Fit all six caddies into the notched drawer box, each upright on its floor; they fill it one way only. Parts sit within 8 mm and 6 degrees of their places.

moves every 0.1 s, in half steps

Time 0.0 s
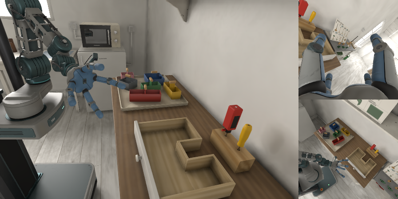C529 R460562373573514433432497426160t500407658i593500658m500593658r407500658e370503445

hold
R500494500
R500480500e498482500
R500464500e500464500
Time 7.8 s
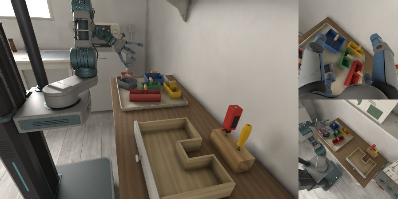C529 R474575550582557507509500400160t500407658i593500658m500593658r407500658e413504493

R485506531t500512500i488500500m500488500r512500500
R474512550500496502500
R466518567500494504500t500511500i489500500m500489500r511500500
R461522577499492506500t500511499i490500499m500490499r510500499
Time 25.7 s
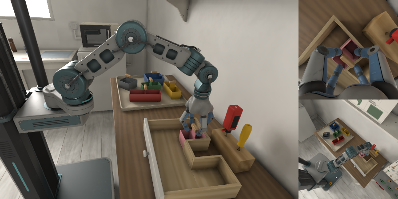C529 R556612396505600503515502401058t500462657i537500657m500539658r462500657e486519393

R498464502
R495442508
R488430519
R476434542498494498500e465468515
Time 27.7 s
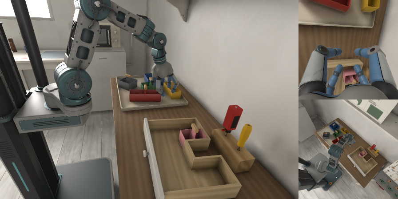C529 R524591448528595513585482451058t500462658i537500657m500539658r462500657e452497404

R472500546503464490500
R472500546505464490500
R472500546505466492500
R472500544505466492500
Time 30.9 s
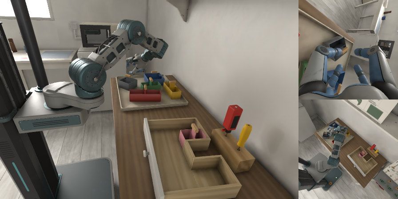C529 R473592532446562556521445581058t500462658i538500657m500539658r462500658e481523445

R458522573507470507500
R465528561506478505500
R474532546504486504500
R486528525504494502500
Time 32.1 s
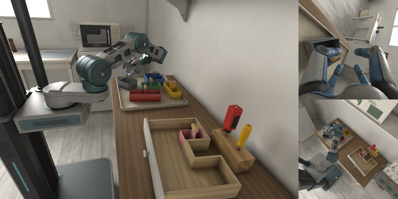C529 R464601546434557548509442581058t500462658i537500657m500538658r462500658e485537464

R500538498
R500554498t500505500i495500500m500495500r505500500
R500556500t500503499i496500499m500495499r504500499
R500548500t500511496i484500494m500483494r516500494e504536502
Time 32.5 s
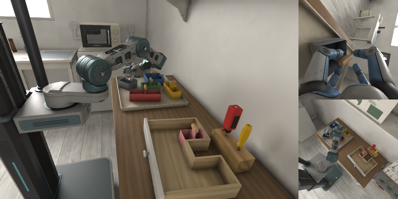C529 R464612546433557548509442581045t500468657i532500657m500532657r468500657e486542466

R502534500t500504499i494500498m500494498r506500498e502524500
R500518498t500509497i486500495m500486495r514500495e502510502
Rt500496502i507500503m500507503r493500503e500500502
R500502500i509500504
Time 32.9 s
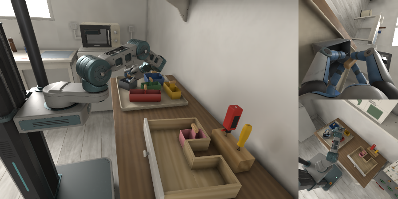C529 R464615546433557548509442581032t500473656i525500655m500525655r476500655e486545466

Ri512500505m500510504
Ri505500502m500505502
Ri501500500m500502501
Ri498500499
Rt500504500i493500499m500494499r504500500
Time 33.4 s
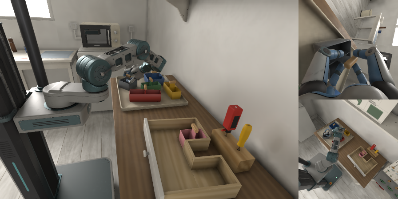C529 R465616546434557548509442581043t500470657i531500658m500532658r469500657e486545466

hold
Ri494500500m500494500
Rt500504500i495500500m500495500r504500500
Rt500504500i495500500m500495500r504500500
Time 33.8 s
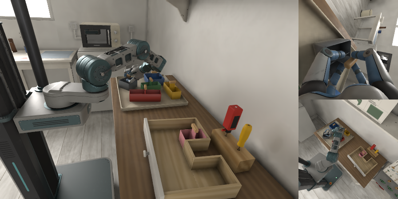C529 R465616546434557548509442581030t500475657i524500658m500525658r474500657e486545466

Ri495500500m500495500r504500501
Rt500504501i499500500m500495500r504500501
Rt500504500m500500499r505500500
Rt500504500m500500499r506500499
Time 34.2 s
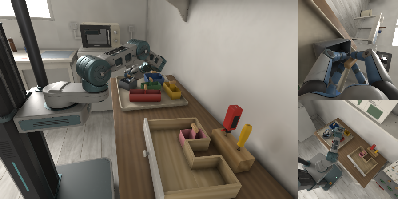C529 R465616546434557548509442581024t500480657i523500658m500523658r479500658e486545466

Rt500505500r506500499
Rt500505500r505500500
Rt500505500r504500500
Rt500505500r504500500
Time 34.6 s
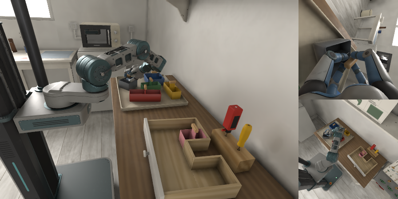C529 R464616546434557548509442581019t500485658i523500658m500524658r485500657e486545466

Rt500505500r505500500
Rt500501500i498500500r501500500
Rt500510494i481500491m500482492r516500491
Rt500521486i466500479m500467480r531500478
Rt500528479i458500468m500458469r540500465
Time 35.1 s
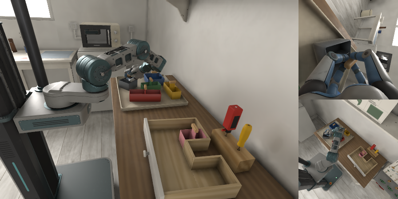C529 R464616546434557548509442581013t500489656i520500657m500521657r488500657e486545466

Rt500526481i460500470m500460470r539500467
Rt500523484i463500474m500463474r535500472
Rt500517489i470500482m500470482r528500480
Ri471500482m500471482
Rr527500480
R500496500
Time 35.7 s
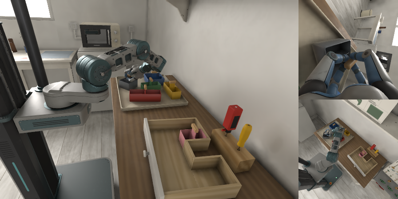C529 R464616546433557548509442581012t500489656i520500656m500520656r489500656e486546466

R500480498
R503460494
R510436479
R517422463t500518488i469500480m500469480r529500478
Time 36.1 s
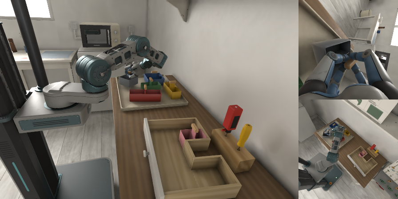C529 R466606543434557548509442581012t500490656i520500656m500520656r489500656e486540463

R527422440500504500500t500521486i466500477m500465477r533500475
R533430425500512500500t500523484i462500473m500462473r536500471e497448417
R538442411500520502500t500524483i461500471m500461471r537500469
R540452405500526502500
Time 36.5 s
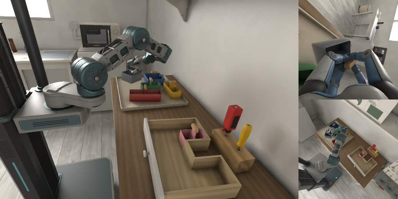C529 R473593527439557555518442580011t500490655i519500656m500520656r489500656e485529447

R540462405500532502500
R540470405500536502500
R540476405498538502500
R540480405498538502500
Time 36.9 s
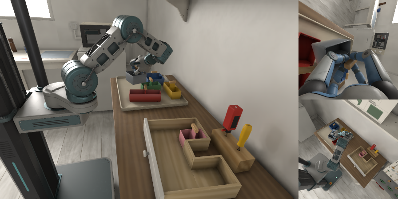C529 R483587508455557569539443572011t500490655i519500656m500520656r489500656e478517424

R541482403500538500500
R543484399500538500500
R543486397498536502500
R545490400498534502500
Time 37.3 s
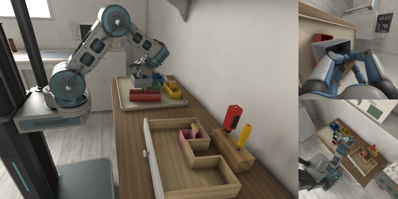C529 R492584487476557579558443559011t500490655i519500656m500520656r489500656e469509405

R545492400500534502500
R545492398500534502500e460490430
R543494397500532502500
R543496397500530500500
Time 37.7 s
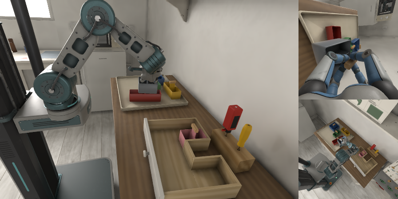C529 R502582466495556582571444543011t500490655i519500656m500520656r489500656e461506390

R545498400500530500500
R545498402500530502500
R543498403500534502500
R540500405500538500500
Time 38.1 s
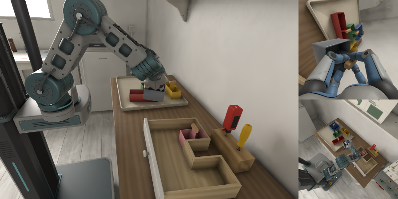C529 R512582446514556582579444525011t500490655i519500656m500520656r489500656e455505380

R538500407500538500500
R540498407500538502500
R542498407500540502500
R540500407500540500500
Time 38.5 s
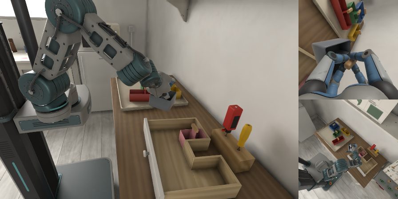C529 R522582426536556574583445501011t500490655i519500656m500520656r489500656e449503373

R540500407500540500500e470498475
R540500407502540500500e474502476
R540498407502540500500e478500480
R540498407500540500500
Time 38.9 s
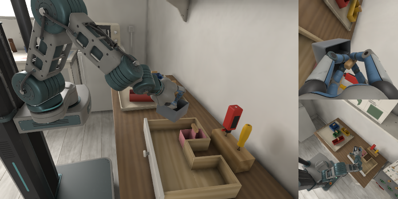C529 R531582406556556562580445477011t500490655i519500656m500520656r489500656e444503368

R542498409500540500500
R542500409500538500500
R542500407500536500500
R545500403500532500500
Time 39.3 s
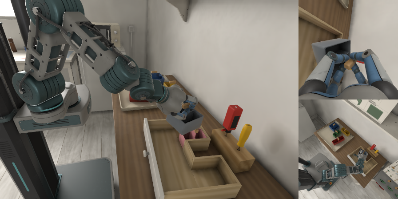C529 R540582386570556545572446456011t500490655i519500656m500520656r489500656e442503365

R545502402500532500500
R545506400500532500500
R547510402500532500500
R547512402500532498500
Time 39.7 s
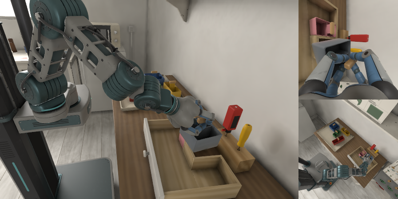C529 R551584364578556529560446441011t500490655i519500656m500520656r489500656e446505361

R544522405500528498500e526526476
R540530411500524500500t500523484i461501470m500460470r537501468e529534472
R530538428500518500500
R522542452500510498500
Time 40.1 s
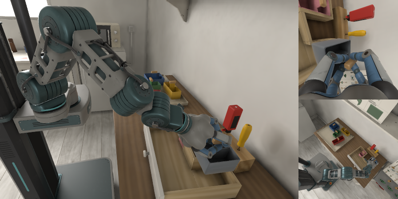C529 R559591347581556517551447432011t500490655i519500656m500520656r489500656e452512356

R512536475
R505526488500502500500
R500514500
R500506502
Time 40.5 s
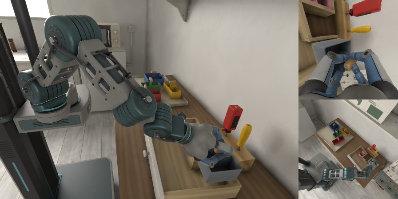C529 R560596345582555516550447432011t500490655i519500656m500520656r489500656e456516353

hold
hold
hold
R500500502
R500504502500502500500i461501470m499460470r537501468
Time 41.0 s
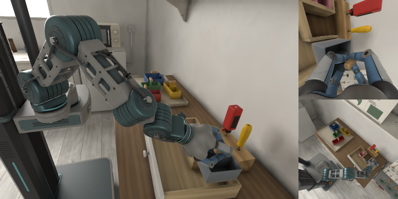C529 R560596345582555516550447432011t500490655i519500656m500520656r489500656e456516353

R500508502i461501470m499460470r537501468
R502510502i461501471m499460470r537501469
R500510502
R500508502
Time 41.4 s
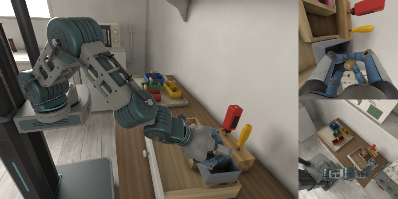C529 R560598345582555515549447431011t500490655i519500656m500520656r489500656e457517353

R500508502i461501471m499460470r537501469
R500510500i461501471m499460470r537501469
Ri461501471m499460470r537501469
R500502496t500523485i461501471m499460470r537501469
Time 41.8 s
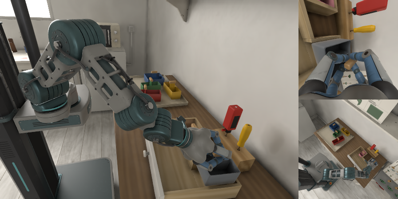C529 R560600345582555516549447431011t500490655i519500656m500520656r489500656e457518353

R500500496i461501471m499460470r537501469
R500500496i461501471m499460470r537501469
R500500498496500500500i461501471m499460470r537501469
R498502504492500499500i461501471m499460470r537501469
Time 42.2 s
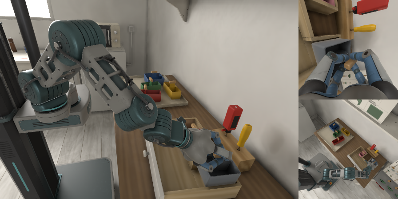C529 R560601345582556515549445432011t500490656i519500656m500520656r489500656e458518352

R497506508490500499500i461501471m499460470r537501469
R497508508490500499500i461501471m499460470r537501469
R499506506492500497500i461501471m499460470r537501469
R500502502i461501471m499460470r537501469
